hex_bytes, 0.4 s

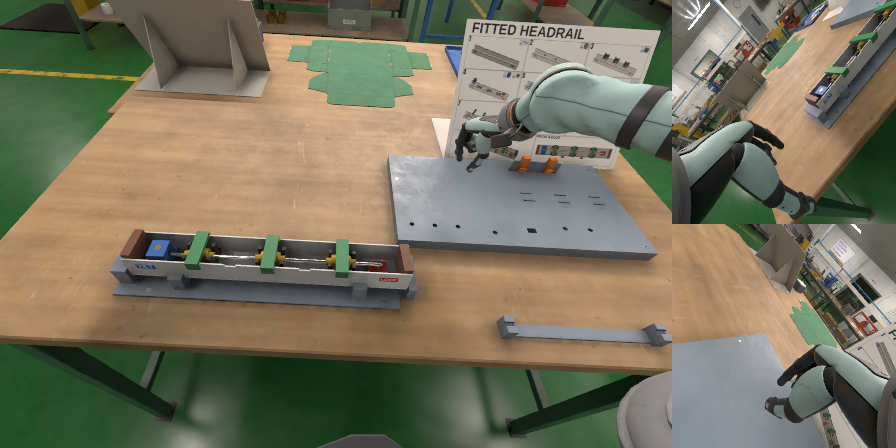R 268 380 492, 0 100 0, -36 0 93, 10, tips 13 23 104, 13 56 105, 5 36 62. L -431 333 153, 0 100 0, -13 0 -99, 48, tips 13 2 104, 12 -80 105, 5 -36 62. Base. Head -18 42. Camera 465, 3 76 65, 100 -4 0

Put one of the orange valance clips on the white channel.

1FF7B48057F9811AD8DF38008008008008008008008008008047FE7FF80080080069A800800800800800800800800800800800800800800
